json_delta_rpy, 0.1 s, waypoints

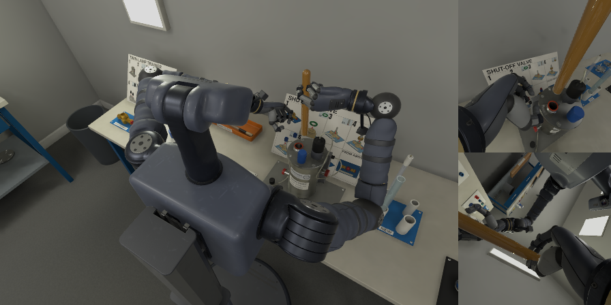R 487 -56 523, 53 85 -2, -85 53 0, 18, tips 15 26 124, 24 58 125, 6 60 125, -10 43 56, -22 42 51. L 504 6 320, -14 -60 -79, -97 22 0, 13, tips 17 -28 106, 17 -67 107, 6 -43 74, -10 -41 66, -22 -39 59. Base. Camera -184 -274 1034, 51 43 -75, 53 -84 -12

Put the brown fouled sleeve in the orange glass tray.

{"right": {"position": {"x": 0.6, "y": -0.3, "z": -0.6}, "rotation": {"roll": 0.1, "pitch": 0.1, "yaw": 0.0}, "grip": 0.04, "thumb": {"thumb_x": 6.0, "thumb_y": 38.2, "thumb_z": -16.1}, "index": {"index_x": -5.0, "index_y": -25.7, "index_z": -13.6}, "middle": {"middle_x": 0.1, "middle_y": -11.8, "middle_z": -5.3}, "ring": {"ring_x": -0.3, "ring_y": -0.5, "ring_z": -0.3}, "little": {"little_x": 0.4, "little_y": 0.0, "little_z": -0.1}}, "left": {"position": {"x": 5.7, "y": 20.6, "z": 54.8}, "rotation": {"roll": -10.2, "pitch": 2.8, "yaw": -1.5}, "grip": 0.14, "thumb": {"thumb_x": -0.1, "thumb_y": 0.1, "thumb_z": 0.0}, "index": {"index_x": -0.1, "index_y": 0.8, "index_z": 0.1}, "middle": {"middle_x": 0.0, "middle_y": -0.2, "middle_z": -0.5}, "ring": {"ring_x": 0.0, "ring_y": 0.8, "ring_z": 0.5}, "little": {"little_x": 0.2, "little_y": 0.0, "little_z": 0.1}}, "base": {"forward": -0.1, "left": 0.0, "turn_left": 0.0}}
